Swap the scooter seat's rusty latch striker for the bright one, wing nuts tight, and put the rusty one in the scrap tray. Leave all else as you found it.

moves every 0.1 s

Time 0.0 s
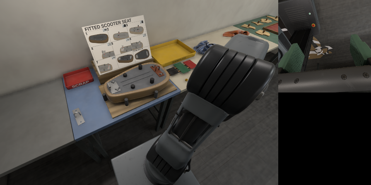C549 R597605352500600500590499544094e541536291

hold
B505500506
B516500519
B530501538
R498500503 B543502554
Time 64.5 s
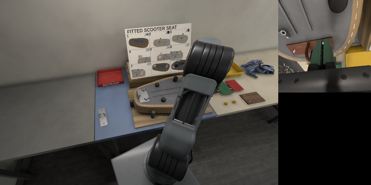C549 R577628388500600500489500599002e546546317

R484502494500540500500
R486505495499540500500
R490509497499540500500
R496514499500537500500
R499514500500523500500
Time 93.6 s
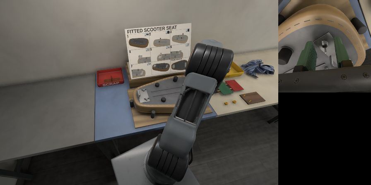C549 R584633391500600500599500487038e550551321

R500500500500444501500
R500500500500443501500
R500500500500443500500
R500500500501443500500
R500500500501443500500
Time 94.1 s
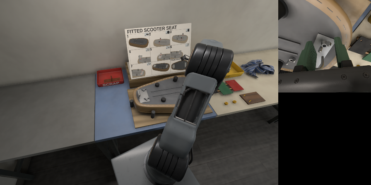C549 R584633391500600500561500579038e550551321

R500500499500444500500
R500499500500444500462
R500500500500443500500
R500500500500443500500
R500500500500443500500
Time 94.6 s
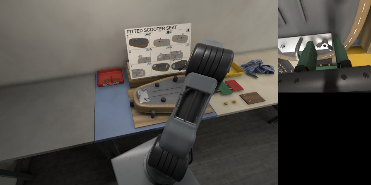C549 R584633391500600500462500593032e550551321

R500500500500447500500
R500500499500467500500
R500500499500491500500
R500500500500521500500
R500500500500545500500
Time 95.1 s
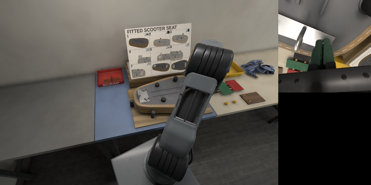C549 R584633391500600500431500572003e550551321

R500500500500555500500
R500500500500556500500
R500500500500557500500
R500500500500557500500
R500500500500557500500
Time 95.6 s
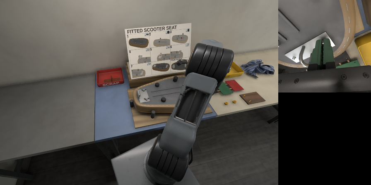C549 R584633391500600500527500596002e550550321

R500500500500556500500
R500500500500556500500
R500500500499557500500
R500500500499557500500
R500500500499557500500
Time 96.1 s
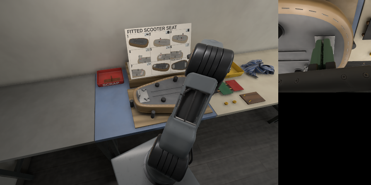C549 R584633391500600500597500526002e550550321

R500500500499557500500
R501500500499557500500
R501500500499556500500
R501500500499556500500
R501500500499557500500
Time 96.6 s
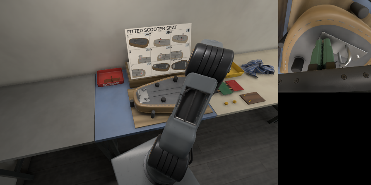C549 R584633391500600501571500429002e550550321

R501500500499557500500
R501500500500557500500
R501500500500557500500
R501500500500557500500
R501500500500557500500
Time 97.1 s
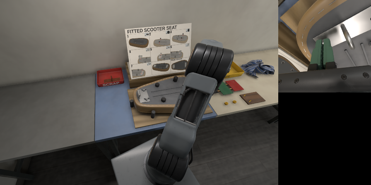C549 R584633391500600500474500403002e550550321

R501500500500557500500
R501500500500557500500
R501500500500557500500
R501500500500556500500
R501500500500556500500
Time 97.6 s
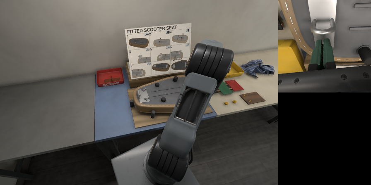C549 R584633391500600500407500464002e550551321

R501500500500553500536
R501500500500534500500
hold
hold
hold
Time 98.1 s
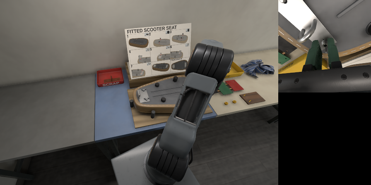C549 R584633391500600501403500525020e550551321

R499500500500500500500
hold
hold
hold
hold
R500500500500477500500
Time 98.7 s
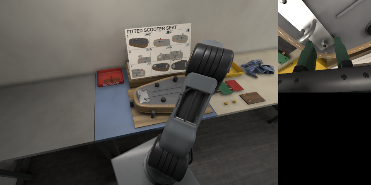C549 R584633391500600501403500525038e550551321

R500500500500453500500
R500500500500444500500
R500500500500444500500
R500500500500443500500
R500500500500444500500
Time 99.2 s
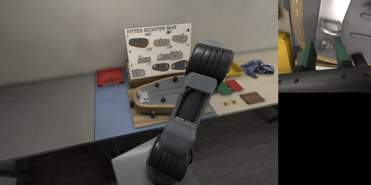C549 R584633391500600500424500435038e550551321

R500500500500444500500
R500500500500443500500
R500500500500443500500
R500500500500444500500
R500500500500444501500
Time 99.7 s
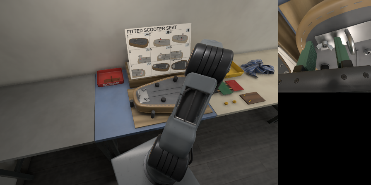C549 R584633391500600500518500402038e550551321

R500500499500443501500
R500500499500443500500
R500500500500443500500
R500500501500443500500
R500500500500444500500
